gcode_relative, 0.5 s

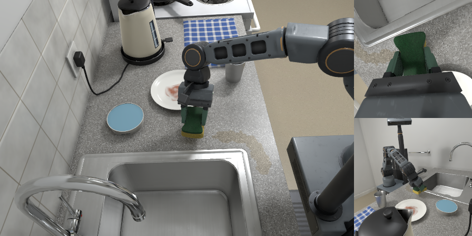R 163 522 69, -45 9 -89, 20 98 0, 48. Camera -361 537 724, 63 4 -78, 0 -100 -6

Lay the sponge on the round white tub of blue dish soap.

G91 G1 X6.2 Y30.1 Z9.0 A0.4 B1.8 C-13.2 S46.6
